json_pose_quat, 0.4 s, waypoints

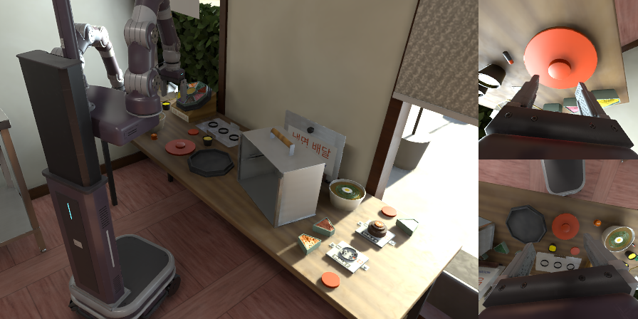R 331 -113 309, 0 0 -100, 0 100 0, 94. L 544 411 59, 33 16 -93, -42 91 0, 72. Base. Camera -885 -1068 946, 76 38 -53, 48 -88 5
{"right": {"position": [0.331, -0.113, 0.309], "rotation": [0.001, 0.000, -1.000, 0.001], "gripper": 0.094}, "left": {"position": [0.544, 0.411, 0.059], "rotation": [0.182, -0.212, 0.959, 0.043], "gripper": 0.072}, "base": [0.000, 0.000, 0.000]}

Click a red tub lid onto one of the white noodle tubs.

{"right": {"rotation": [0.000, 0.000, -1.000, 0.001]}, "left": {"position": [0.545, 0.410, 0.032], "rotation": [0.183, -0.213, 0.959, 0.041], "gripper": 0.058}}
